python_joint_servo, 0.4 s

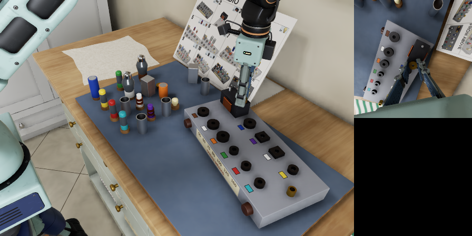R joints 15 45 6 70 -4 66 -128, 628 -117 131, 0 1 -100, 87 49 1, 24. Torso joints 417. Base. Camera 117 -523 600, 44 61 -66, 81 -59 0
arm.servo_j([0.255, 0.778, 0.101, 1.219, -0.069, 1.147, -2.234])
arm.gripper.move(0.024)
torso.move(0.417)
base.move(0.000, 0.000, 0.000)

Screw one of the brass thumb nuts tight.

arm.servo_j([0.244, 0.781, 0.089, 1.214, -0.069, 1.152, -2.197])
arm.gripper.move(0.000)
